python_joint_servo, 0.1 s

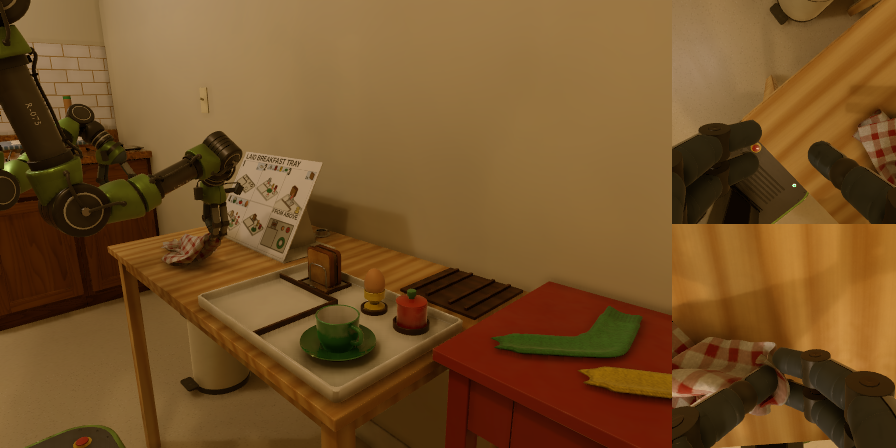R joints -5 7 102 41 -100 107, 500 -111 858, 0 0 -100, -2 -100 0, 0, tips 0 -11 144, 12 1 146, -12 1 145. L joints 31 -8 130 43 -102 119, 408 324 932, 10 0 -99, 69 -72 7, 30, tips 0 25 146, 12 -23 146, -12 -23 146. Torso joints 633. Base. Camera -33 -1179 1201, 64 72 -27, 74 -67 -2
right.servo_j([-0.091, 0.122, 1.778, 0.709, -1.754, 1.868])
right.gripper.move(0.000)
right.move_thumb(0.000, -0.011, 0.144)
right.move_index(0.012, 0.001, 0.146)
right.move_middle(-0.012, 0.001, 0.145)
left.servo_j([0.544, -0.132, 2.269, 0.751, -1.778, 2.070])
left.gripper.move(0.030)
left.move_thumb(0.000, 0.025, 0.146)
left.move_index(0.012, -0.023, 0.146)
left.move_middle(-0.012, -0.023, 0.146)
torso.move(0.633)
base.move(0.000, 0.000, 0.000)

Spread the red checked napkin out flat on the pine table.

right.servo_j([0.017, 0.102, 1.710, 0.709, -1.756, 1.728])
right.move_thumb(0.000, 0.001, 0.139)
right.move_index(0.012, -0.009, 0.140)
right.move_middle(-0.012, -0.008, 0.141)
left.servo_j([0.543, -0.132, 2.269, 0.749, -1.778, 2.070])
left.move_thumb(0.000, 0.024, 0.145)
